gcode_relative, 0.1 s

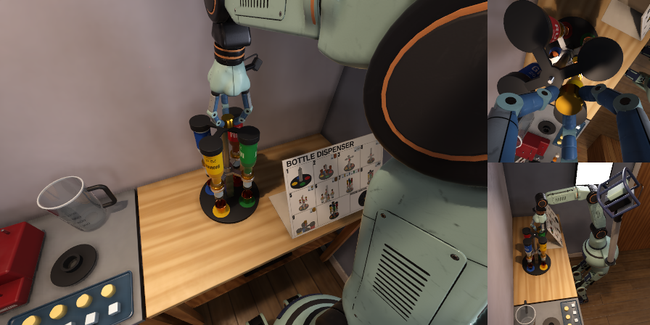R 464 48 413, 10 5 -99, -99 13 -10, 28, tips 0 -22 147, 19 11 146, -19 12 147. Base. Camera 46 179 712, 63 -26 -73, -39 -92 0

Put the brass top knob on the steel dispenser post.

G91 G1 X5.7 Y0.7 Z-2.3 A-0.4 B0.0 C0.4 S13.3
